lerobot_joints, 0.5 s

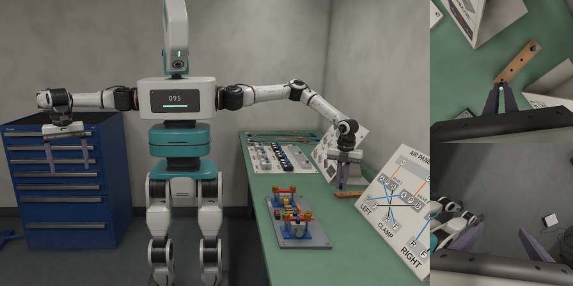R joints 92 83 -82 123 -84 98 15, 345 -369 209, 0 0 -100, 44 -90 0, 100. L joints 75 110 -102 82 -80 65 -61, 188 698 55, 0 0 -100, 49 87 0, 13. Torso joints 393. Base. Camera 1342 191 602, -96 -2 -29, -2 100 -2
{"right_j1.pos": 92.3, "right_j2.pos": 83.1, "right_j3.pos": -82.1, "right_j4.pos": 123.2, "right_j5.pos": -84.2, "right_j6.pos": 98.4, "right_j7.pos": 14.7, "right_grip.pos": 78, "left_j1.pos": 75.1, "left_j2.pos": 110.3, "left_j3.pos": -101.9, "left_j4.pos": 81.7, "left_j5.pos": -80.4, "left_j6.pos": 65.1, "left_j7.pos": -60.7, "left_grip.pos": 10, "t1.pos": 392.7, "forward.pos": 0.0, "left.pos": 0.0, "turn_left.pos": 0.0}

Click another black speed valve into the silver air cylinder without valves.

{"right_j1.pos": 92.1, "right_j2.pos": 83.2, "right_j3.pos": -82.3, "right_j4.pos": 123.3, "right_j5.pos": -84.4, "right_j6.pos": 98.1, "right_j7.pos": 14.6, "right_grip.pos": 78, "left_j1.pos": 76.0, "left_j2.pos": 114.3, "left_j3.pos": -91.6, "left_j4.pos": 106.3, "left_j5.pos": -88.2, "left_j6.pos": 74.9, "left_j7.pos": -25.7, "left_grip.pos": 0, "t1.pos": 394.5, "forward.pos": -0.2, "left.pos": 0.0, "turn_left.pos": 0.0}
